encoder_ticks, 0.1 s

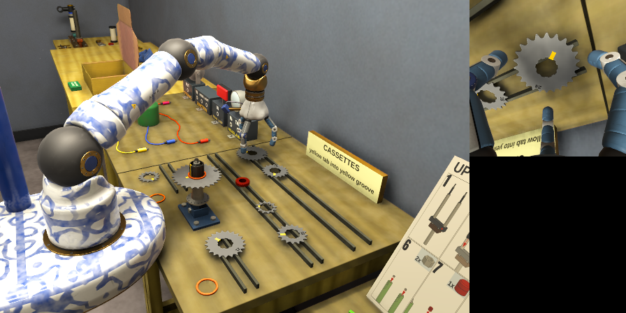R joints -33 64 -13 47 13 70 -12, 622 295 54, 0 0 -100, 83 56 0, 110, tips 0 -63 147, 55 31 146, -55 32 147. Torso joints 580. Base. Camera 33 -703 603, 41 79 -46, 89 -46 2
1675,2776,1895,2580,2196,2848,1916,110,0,-63,147,55,31,146,-55,32,147,580,0,0,2048

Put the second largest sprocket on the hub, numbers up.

1672,2776,1890,2582,2199,2846,1944,111,0,-64,147,55,31,146,-55,31,146,580,0,0,2048
